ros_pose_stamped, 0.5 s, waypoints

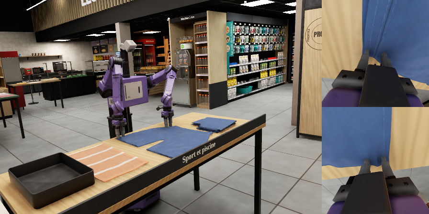R 371 -345 814, 1 -1 -100, 1 -100 1, 35. L 488 34 815, 0 0 -100, 0 -100 0, 36. Base. Camera 1815 -1330 1361, -70 68 -20, 71 70 -7
right_pose: {position: {x: 0.3708, y: -0.3449, z: 0.8144}, orientation: {x: 1.000, y: 0.003, z: 0.004, w: 0.003}}
right_gripper: {position: 0.0350}
left_pose: {position: {x: 0.4875, y: 0.0335, z: 0.8150}, orientation: {x: -1.000, y: 0.000, z: -0.002, w: 0.002}}
left_gripper: {position: 0.0362}
base: {forward: 0.0000, left: 0.0000, turn_left: 0.000}

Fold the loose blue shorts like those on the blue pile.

right_pose: {position: {x: 0.3713, y: -0.3382, z: 0.8112}, orientation: {x: 1.000, y: 0.003, z: 0.001, w: -0.001}}
right_gripper: {position: 0.0230}
left_pose: {position: {x: 0.4876, y: 0.0268, z: 0.8119}, orientation: {x: -1.000, y: 0.000, z: -0.002, w: 0.001}}
left_gripper: {position: 0.0219}
